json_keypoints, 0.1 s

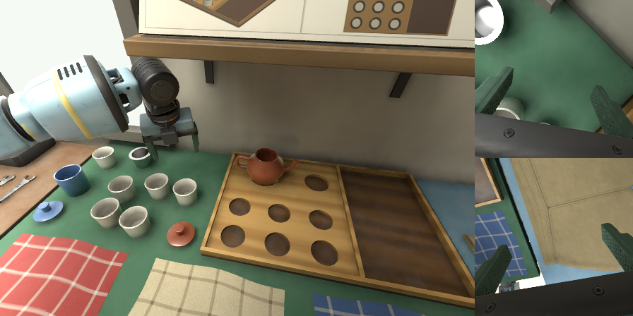R 383 -484 1026, 0 0 -100, 0 -100 0, 110. L 639 265 850, 21 8 -97, 46 -89 2, 95. Base. Head 12 40. Camera 231 17 1204, 75 15 -64, 20 -98 0
{"right": {"points": [382.7, -484.5, 1145.8, 382.8, -419.5, 1025.8, 382.9, -549.5, 1025.8]}, "left": {"points": [613.5, 255.1, 967.1, 665.2, 214.2, 851.6, 612.2, 315.8, 848.7]}, "base": [0.0, 0.0, 0.000], "head": [0.201, 0.700]}

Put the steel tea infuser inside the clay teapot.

{"right": {"points": [382.7, -484.5, 1145.7, 382.8, -419.5, 1025.7, 382.9, -549.5, 1025.7]}, "left": {"points": [605.4, 273.6, 966.3, 656.2, 228.2, 852.1, 618.9, 336.5, 849.9]}, "base": [-0.1, 0.0, 0.000]}
